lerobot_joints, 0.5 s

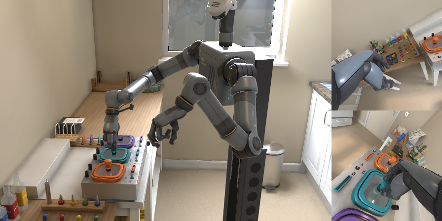R joints 45 42 -56 96 71 -53 -18, 572 -33 1014, -1 -1 -100, 34 94 -1, 24, tips 17 28 123, 25 67 124, 6 69 125, -13 40 63. L joints 6 37 29 130 46 -107 7, 454 437 1239, 0 -1 -100, -100 -1 0, 36, tips 17 -20 124, 26 -73 124, 6 -73 124, -13 -40 67. Torso joints 843. Base. Camera 733 1464 1767, -25 -90 -36, -96 26 1
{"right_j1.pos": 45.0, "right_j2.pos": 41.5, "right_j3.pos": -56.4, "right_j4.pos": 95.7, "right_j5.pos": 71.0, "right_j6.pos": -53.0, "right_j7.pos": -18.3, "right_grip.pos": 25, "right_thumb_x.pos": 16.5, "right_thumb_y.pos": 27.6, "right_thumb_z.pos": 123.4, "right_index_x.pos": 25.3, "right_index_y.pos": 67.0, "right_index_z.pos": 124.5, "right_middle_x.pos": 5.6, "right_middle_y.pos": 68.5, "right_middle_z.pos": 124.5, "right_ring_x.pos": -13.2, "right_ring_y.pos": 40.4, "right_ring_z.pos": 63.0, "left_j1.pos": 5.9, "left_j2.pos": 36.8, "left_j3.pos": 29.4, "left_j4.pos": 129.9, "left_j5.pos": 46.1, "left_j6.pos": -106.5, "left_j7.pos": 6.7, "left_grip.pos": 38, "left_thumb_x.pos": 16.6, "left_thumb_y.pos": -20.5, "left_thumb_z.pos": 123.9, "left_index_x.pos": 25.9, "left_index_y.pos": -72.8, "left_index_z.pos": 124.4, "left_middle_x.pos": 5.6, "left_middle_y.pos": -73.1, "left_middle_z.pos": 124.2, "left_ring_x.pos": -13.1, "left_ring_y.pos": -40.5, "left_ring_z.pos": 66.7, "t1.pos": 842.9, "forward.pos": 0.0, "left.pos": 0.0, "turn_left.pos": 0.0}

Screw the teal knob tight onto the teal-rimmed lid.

{"right_j1.pos": 31.1, "right_j2.pos": 28.9, "right_j3.pos": -53.7, "right_j4.pos": 101.6, "right_j5.pos": 11.9, "right_j6.pos": -72.0, "right_j7.pos": 55.8, "right_grip.pos": 9, "right_thumb_x.pos": 17.4, "right_thumb_y.pos": 30.4, "right_thumb_z.pos": 122.8, "right_index_x.pos": 25.5, "right_index_y.pos": 64.4, "right_index_z.pos": 124.0, "right_middle_x.pos": 5.6, "right_middle_y.pos": 65.0, "right_middle_z.pos": 123.6, "right_ring_x.pos": -13.2, "right_ring_y.pos": 41.4, "right_ring_z.pos": 60.0, "left_j1.pos": 5.9, "left_j2.pos": 36.8, "left_j3.pos": 29.4, "left_j4.pos": 129.8, "left_j5.pos": 46.1, "left_j6.pos": -106.5, "left_j7.pos": 6.7, "left_grip.pos": 38, "left_thumb_x.pos": 16.5, "left_thumb_y.pos": -20.5, "left_thumb_z.pos": 123.9, "left_index_x.pos": 25.9, "left_index_y.pos": -73.1, "left_index_z.pos": 124.4, "left_middle_x.pos": 5.6, "left_middle_y.pos": -73.8, "left_middle_z.pos": 124.3, "left_ring_x.pos": -13.2, "left_ring_y.pos": -40.4, "left_ring_z.pos": 66.8, "t1.pos": 843.2, "forward.pos": 0.0, "left.pos": 0.0, "turn_left.pos": 0.0}
